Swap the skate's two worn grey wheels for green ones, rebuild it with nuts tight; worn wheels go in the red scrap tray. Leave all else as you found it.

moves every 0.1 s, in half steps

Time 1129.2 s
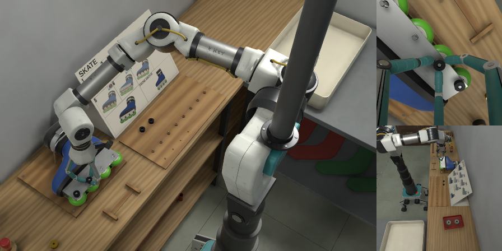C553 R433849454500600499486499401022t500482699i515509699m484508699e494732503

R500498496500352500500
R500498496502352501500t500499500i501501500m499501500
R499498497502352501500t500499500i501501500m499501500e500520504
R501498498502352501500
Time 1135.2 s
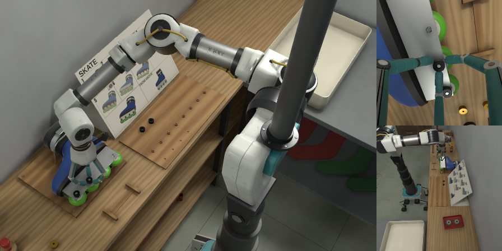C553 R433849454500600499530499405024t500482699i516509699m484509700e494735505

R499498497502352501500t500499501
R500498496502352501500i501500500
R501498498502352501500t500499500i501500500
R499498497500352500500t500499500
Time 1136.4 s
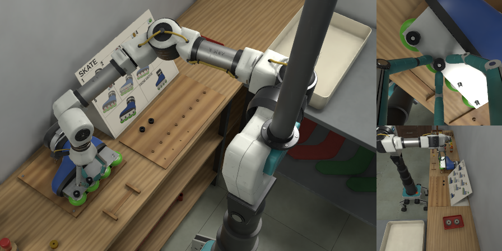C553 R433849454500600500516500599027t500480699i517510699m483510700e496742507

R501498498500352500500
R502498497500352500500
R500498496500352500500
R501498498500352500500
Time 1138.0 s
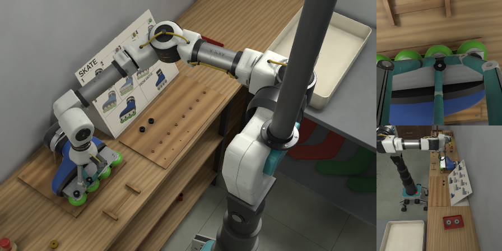C553 R433849454500600500403500476016t500486699i513508699m487507700e497746509

R500500496500622500500e498494496
R500500496500632500500
R500500496500636500500t500508497i488495496m511494496
R500500496500636500500t500509497i486495495m512493495
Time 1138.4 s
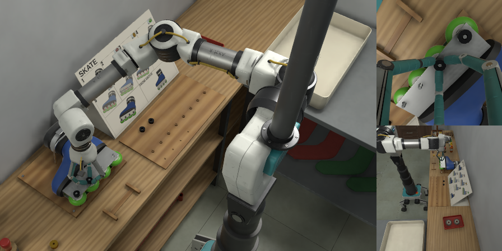C553 R433850454500600500415500552016t500486699i514507699m488507699e496745508

R499500497500636500500t500510497i485494495m513491495
R499500497500636500500e498492496
R499498497500636500500m513492495
R499498497500636500500
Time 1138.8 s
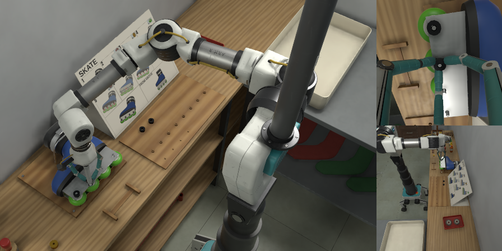C553 R433850454500600500479500598016t500487699i513508699m487506699e496743507

R501500498500636500500t500506498i490496497m509495497
R500500500500634500500
R500500500500614500500i489496496
R500500500500590500500
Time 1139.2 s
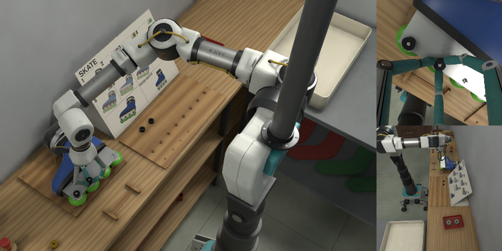C553 R433850454500600500552500586016t500486699i513507699m487506699e496742507

R501500498500574500500
R501498498500568500500t500509497i487496496m511493496
R501498498500566500500t500508498i488497497m510494497e498490496
R501498498500564500500t500507498i489497497m509495497
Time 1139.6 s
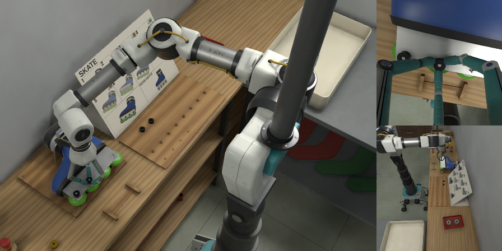C553 R433850454500600500582500558016t500486699i513508699m487506700e496741507

R501498498500564500500t500508498
R501500498500564500500t500507498
R503500499500566500500i488497496m509493496
R503498499500566500500t500509497i486497496m510492496
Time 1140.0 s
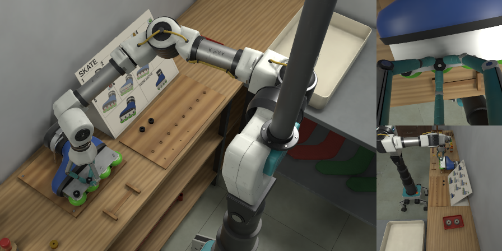C553 R433850454500600500597501522016t500486699i514506699m488507700e495740507

R503498499500566500500t500510496i484498495m511490495
R502498497500564500500t500511496m512489494
R503498495501564498500t500509497i487501496m511488495
R503498495501562498500t500510497i485501496m511486494
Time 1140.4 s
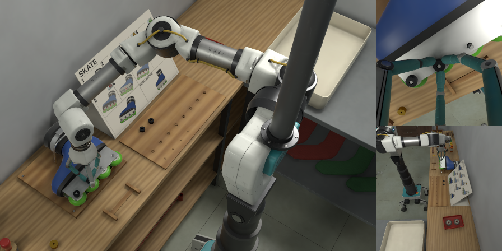C553 R433850454500600500599500484016t500486699i513504699m489510700e495739506

R502498497500552500500i484503496m510484494
R501498498500486500500i484504496m509482494
Rm508481494
Ri490495496
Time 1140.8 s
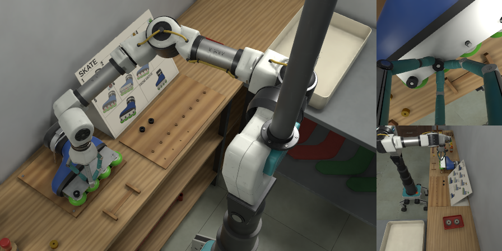C553 R433850454500600500599500484016t500485699i506512698m488509700e495739506

R499498497i494493497
Ri495492497
Rt500507498i497495499m506491497
R499496497t500501500i499500500m501499500
R499494497t500499500i500501500m499501500
Rt500499500i501501500m498501500
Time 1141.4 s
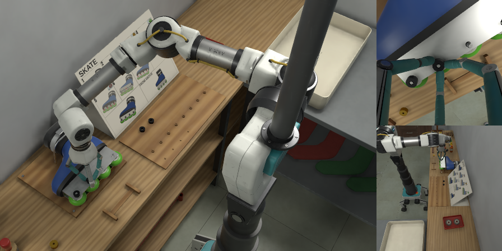C553 R433849454500600500599500485019t500484699i508512699m487510700e495739506

Rt500498500m498501500
Rt500497500i502501500m498501500
Rt500496500i506501500m496502500
Ri507499500m497501500
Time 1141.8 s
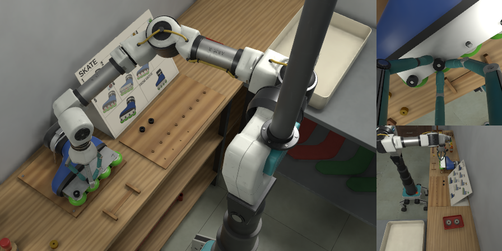C553 R433849454500600500599500485025t500481699i511514699m484511700e495739506

Ri507498501
Rt500499500m499499500
hold
Ri501499500
Ri501499500
hold
